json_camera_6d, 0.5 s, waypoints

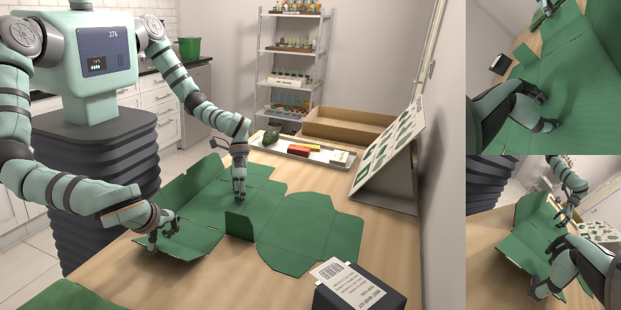R -153 199 734, 3 88 48, 51 -43 75, 30, tips 13 9 91, 13 68 92, 5 36 63. L 12 116 989, -3 89 46, -16 -46 87, 40, tips 13 -12 104, 18 -65 105, 3 -65 105. Base. Camera 528, 2 -91 -41
{"right": {"position": [-0.153, 0.199, 0.734], "rotation": [-0.861, -0.219, 0.458, 0.507, -0.428, 0.748], "gripper": 0.030, "thumb": [0.013, 0.009, 0.091], "index": [0.013, 0.068, 0.092], "middle": [0.005, 0.036, 0.063]}, "left": {"position": [0.012, 0.116, 0.989], "rotation": [-0.987, 0.044, -0.157, -0.159, -0.457, 0.875], "gripper": 0.040, "thumb": [0.013, -0.012, 0.104], "index": [0.018, -0.065, 0.105], "middle": [0.003, -0.065, 0.105]}, "base": [0.000, 0.000, 0.000]}

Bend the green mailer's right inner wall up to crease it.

{"right": {"position": [-0.129, 0.149, 0.764], "rotation": [-0.862, -0.222, 0.456, 0.506, -0.432, 0.746], "gripper": 0.025, "thumb": [0.013, 0.014, 0.089], "index": [0.013, 0.068, 0.091], "middle": [0.005, 0.037, 0.063]}, "left": {"position": [0.011, 0.121, 0.994], "rotation": [-0.987, 0.041, -0.155, -0.156, -0.472, 0.868], "gripper": 0.045, "thumb": [0.013, -0.012, 0.104], "index": [0.019, -0.072, 0.106], "middle": [0.003, -0.069, 0.106]}, "base": [0.000, 0.000, 0.001]}
